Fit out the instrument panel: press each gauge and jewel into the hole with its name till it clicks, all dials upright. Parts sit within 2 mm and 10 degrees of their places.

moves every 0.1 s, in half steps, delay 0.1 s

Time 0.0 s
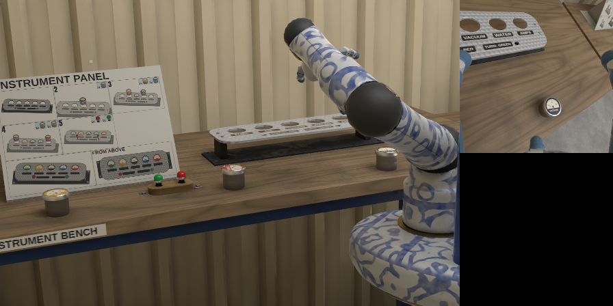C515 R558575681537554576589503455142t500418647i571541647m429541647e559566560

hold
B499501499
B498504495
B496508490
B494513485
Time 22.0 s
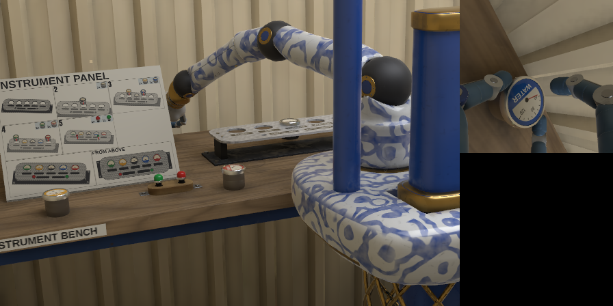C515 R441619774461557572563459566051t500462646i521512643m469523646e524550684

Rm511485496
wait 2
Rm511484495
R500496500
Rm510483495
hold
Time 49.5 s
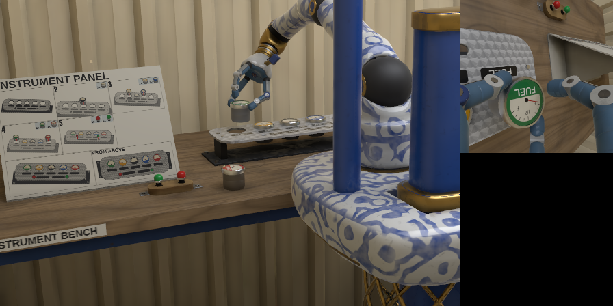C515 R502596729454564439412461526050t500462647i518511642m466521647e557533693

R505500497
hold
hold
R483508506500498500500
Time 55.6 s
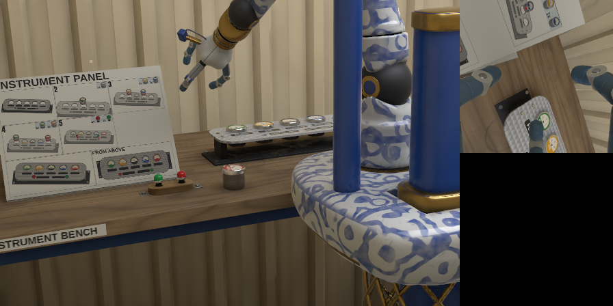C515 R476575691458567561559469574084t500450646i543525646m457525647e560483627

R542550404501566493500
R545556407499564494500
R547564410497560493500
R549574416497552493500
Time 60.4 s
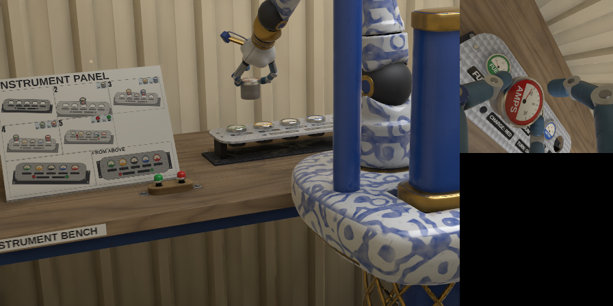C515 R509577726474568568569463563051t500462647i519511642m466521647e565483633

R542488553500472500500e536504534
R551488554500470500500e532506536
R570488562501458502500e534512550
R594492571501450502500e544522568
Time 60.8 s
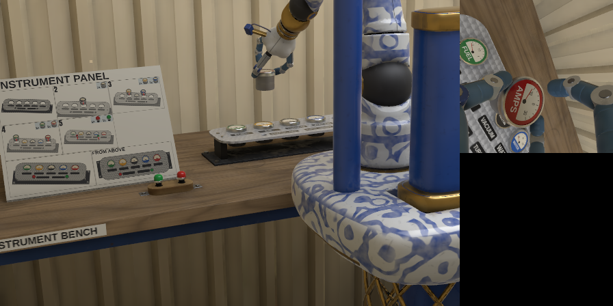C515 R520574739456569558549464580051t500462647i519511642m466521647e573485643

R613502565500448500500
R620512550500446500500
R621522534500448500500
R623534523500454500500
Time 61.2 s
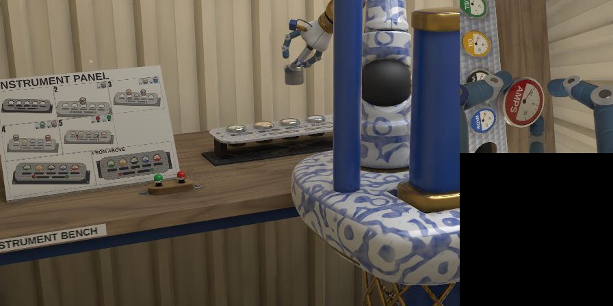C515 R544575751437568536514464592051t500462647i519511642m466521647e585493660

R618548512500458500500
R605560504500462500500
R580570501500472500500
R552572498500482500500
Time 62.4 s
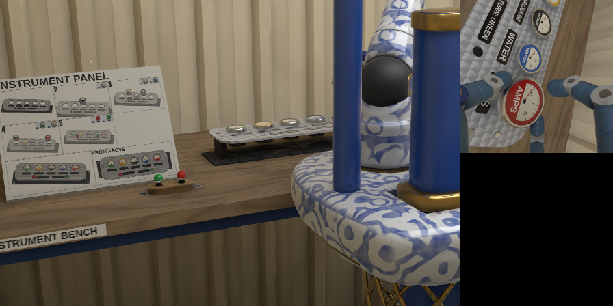C515 R573597753428568512481464591051t500462647i519511642m466521647e602513679

R489516529
R491516519
R496512511502502499500
R500512504
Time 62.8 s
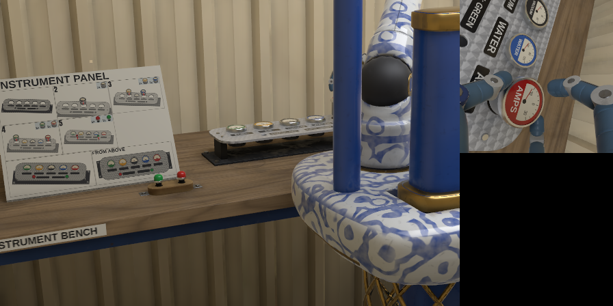C515 R571600758428568512481464591051t500462647i519511642m466521647e601516682

R502512499
R502514499
R500524500
R500534500
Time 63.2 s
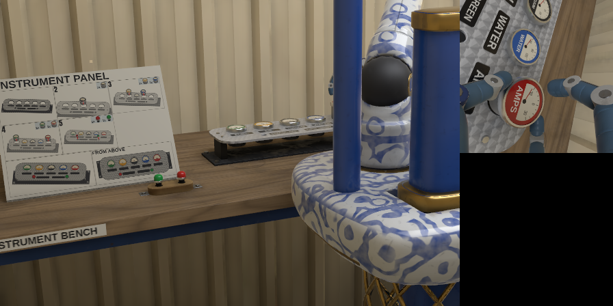C515 R571604758428568513482463591051t500462647i519511642m466521647e602518683

R500534500
R502528499
R499516498
R500506500
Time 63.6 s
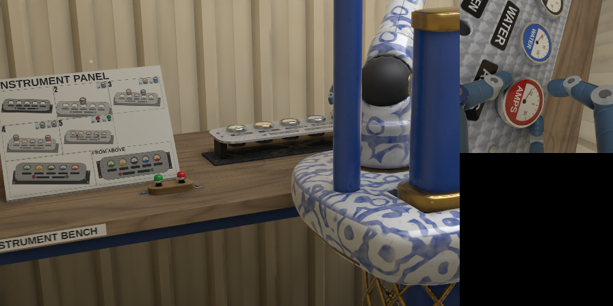C515 R571610758428568513482464591051t500462647i519511642m466521647e603521685

R500502500
hold
Rt500509498m511490496
R500504500t500503499m503496499
Rt500499500m499500500
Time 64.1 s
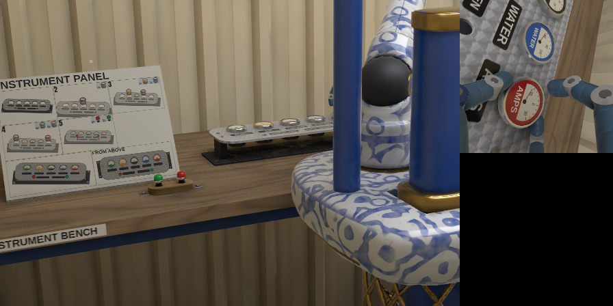C515 R571611758428568513482464591051t500462646i519511642m465521647e603522685

Rt500498500i501501500m499500500
Rt500497500i502501500m498500500
R500502500t500496500i503502500m497500500
R500498500t500492501i508505502m494501500
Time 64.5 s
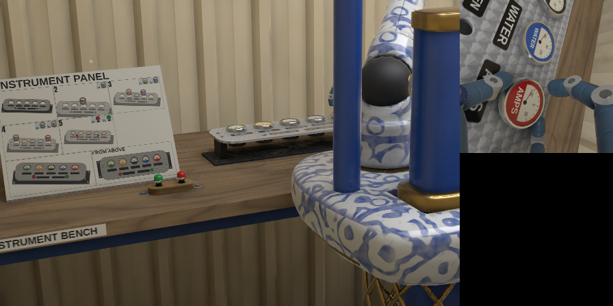C515 R571611758428568513482464591053t500462646i520512642m464523647e603521685

R500486500500500500500t500488501i516509503m491502500
R497472495496502502500t500488501i516509504m491502500
R492470484490510502500t500496500i512507502m497501499
R487476473482516504500t500502500i507504501m502499500
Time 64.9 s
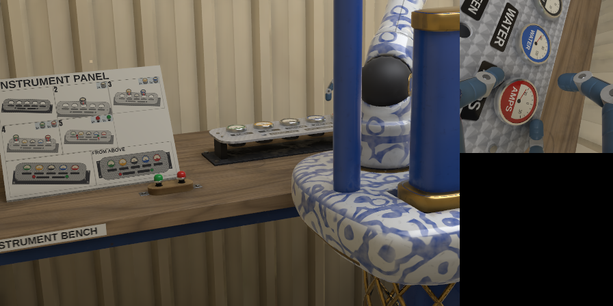C515 R571607757428568513484465592078t500450647i535520646m456525647e602518683

R485486467479520503500t500504500m504498500
R486500469479518503500
R492516482487510501500m502499500
R497530495
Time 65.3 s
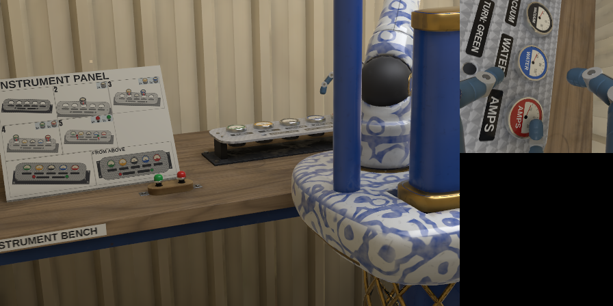C515 R568605751428568513497479598076t500453647i539523646m459523647e600513680

R500538500498500501500
R496542500
R491536500m488498503
Rm481497505
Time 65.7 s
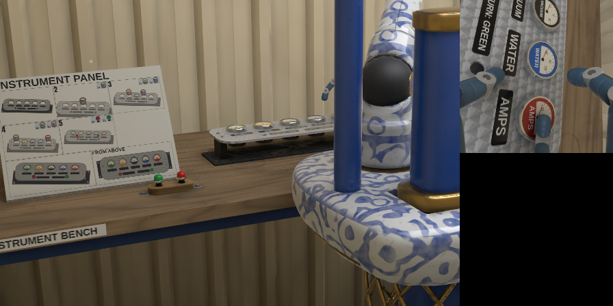C515 R570610751429569515499478597069t500454647i539523646m477527642e601515681

Rm475496506
Rm471496507
R484516499t500503500i498499501m484491507
R484504499t500509500i493496501m491490506
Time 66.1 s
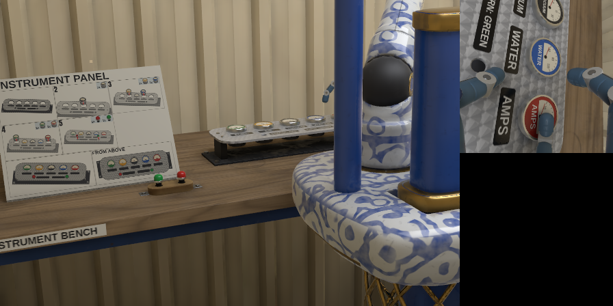C515 R570610751429569516499477597068t500454647i539523646m478527642e601515681

R481488498t500512500i490494500m494489504
R466466483494496501500t500512500i489494500m496490502
R455450464497496493500t500506500i495497500m501492501
R437456445499496487500t500506500i495497500
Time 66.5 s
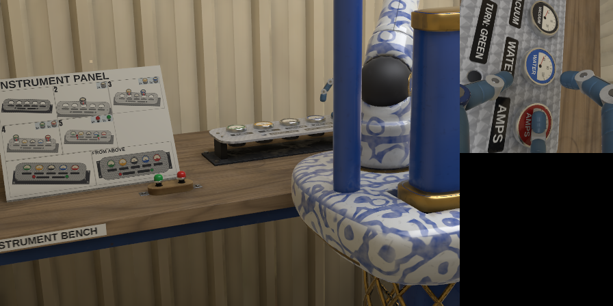C515 R564605748430570513498479598051t500466647i529517647m471517647e596508676

R423478434499494483500t500503499i497498499m503498499
R416492428498494481500t500507498i492495497m507496497
R416496427498496481500t500501499i498499499m502499499
R416500427498496481500t500504499i495497498m506497498
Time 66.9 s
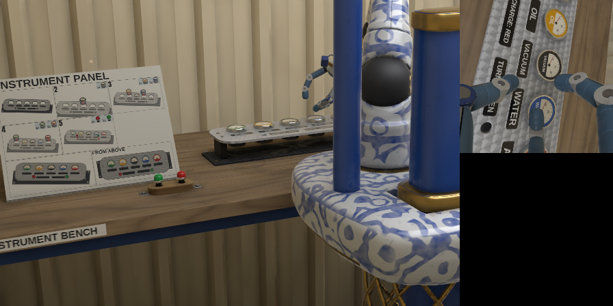C515 R548601734439579511492480598039t500472646i524514645m477513645e585496665

R416502428498494481500t500498501i502501501m497501501
R416504428500494480500t500499501
R416506427500496480500i503501502m496502502
R417508426498496481500
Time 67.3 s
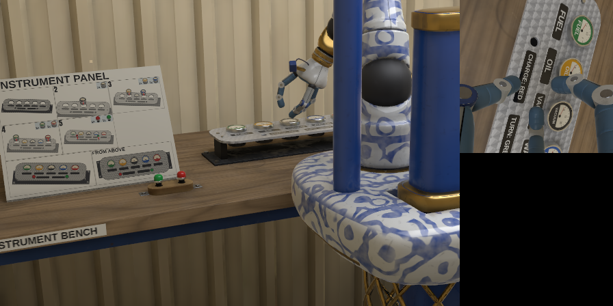C515 R533602720449586509487482597039t500472646i524514646m477513645e576491657

R417510426498494481500
R416510427498494481500
R416510427498496481500
R416512427498496481500
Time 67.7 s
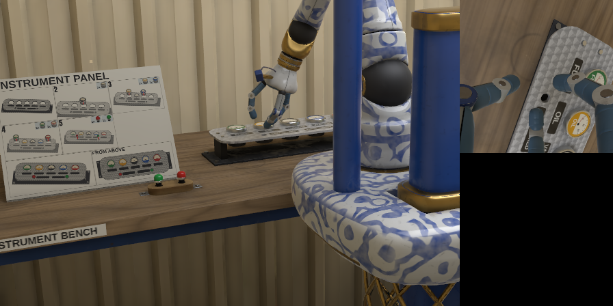C515 R515604704462592507481485597042t500471646i526514647m475514647e566488650

R416512428499494483500
R416512427496494482500
R417514426496496482500
R416516427499496483500
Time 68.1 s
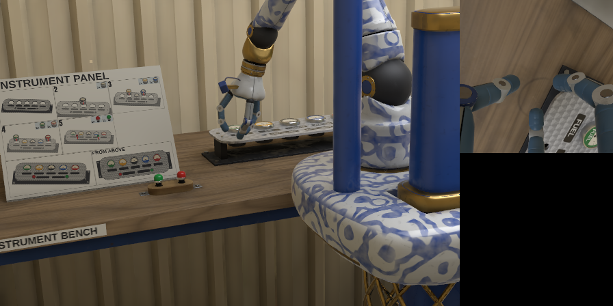C515 R497607688475597504475489596042t500471646i526514647m475514647e553489645

R416516427498496481500
R417516426496496482500
R418518428497496484500
R428518434498494486500
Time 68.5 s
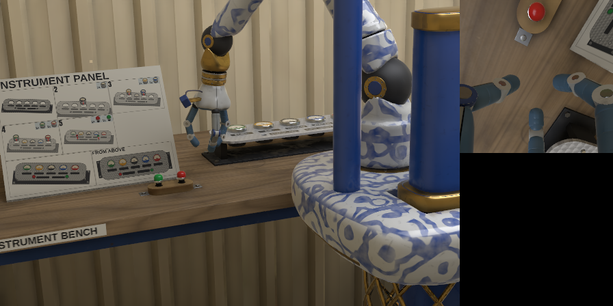C515 R479610672489599502471495595042t500471646i526514647m475515647e538493641

R439516444498496486500
R456512463498498492500
R475510479498498496500
R491504489
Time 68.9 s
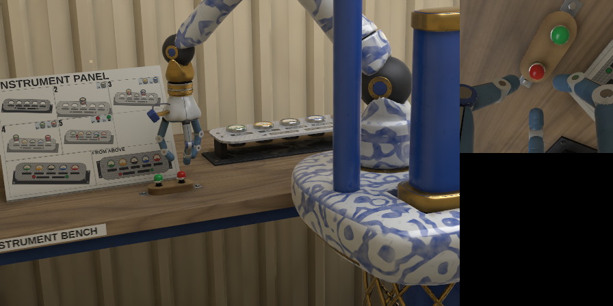C515 R465614660500600501467499595042t500471646i526514647m475515647e524501637

hold
hold
hold
R503514505
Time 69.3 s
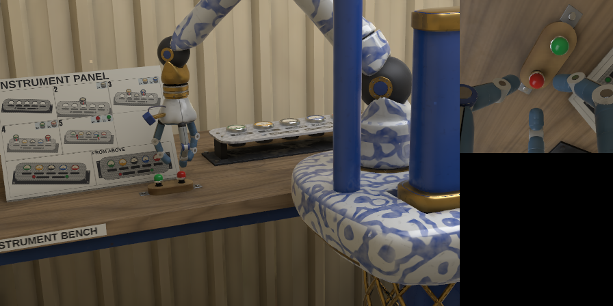C515 R465615659500600500467500594042t500471646i526514647m475515647e524501637

R505528506
R505534506
R502532504t500502500i497499500m503498500
R501524502t500508500i492496500m508496500
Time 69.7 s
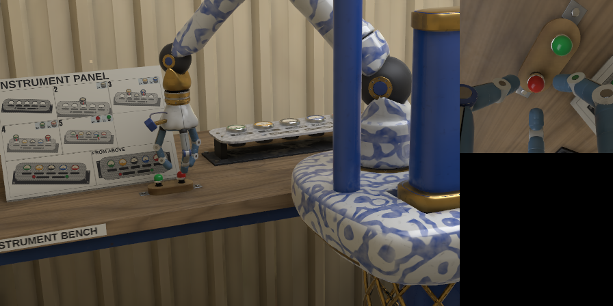C515 R465619660500600500467500594042t500471646i526514647m475515647e522503638

R500514500t500512500i489494500m511494500
R502506499498500501500t500512500i489494500m511494500
Rt500506500i495497499m505497499
Rt500506498i491495496m509495496
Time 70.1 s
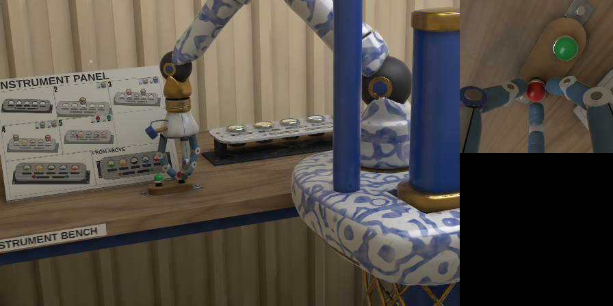C515 R465623660500600500467500594021t500482647i516509647m484510647e521505639

Rt500512494i484490490m516491490
Rt500518490i477486485m523487485
hold
Rt500513493i482490489m516491490
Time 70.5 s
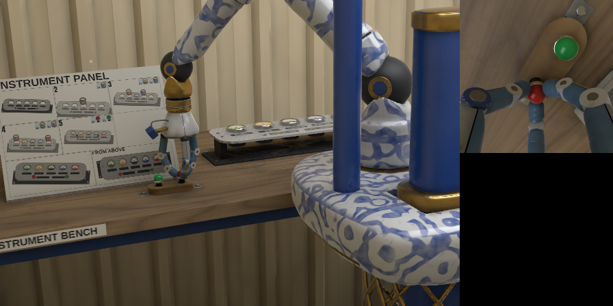C515 R465623660500600499467501594015t500484646i514508646m487507646e521505640

hold
R500496500
R500482500
R501464502
R509438509
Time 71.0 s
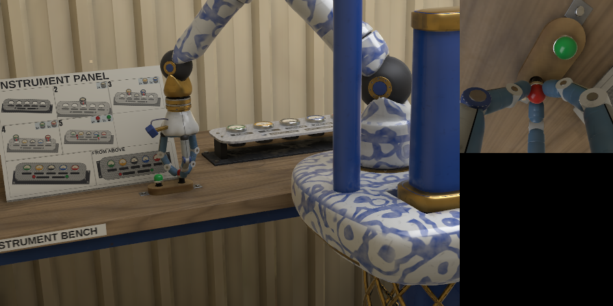C515 R465622660500600499467500594015t500484646i514508646m487507646e522504639

R518416520
R536418541t500514492i481488488m518490489
R551434562t500516491i478487486m520489487
R562456577t500518490i476486484m522487485
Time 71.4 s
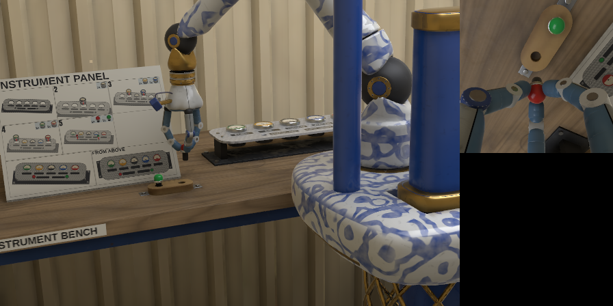C515 R471604667499600499467500594015t500485646i514508646m487507646e534495639

R570472585t500519489i475485482m523487484
R571484586
R571492586502500499500t500514493i482489489m517491490
R571500586t500513494m516491491
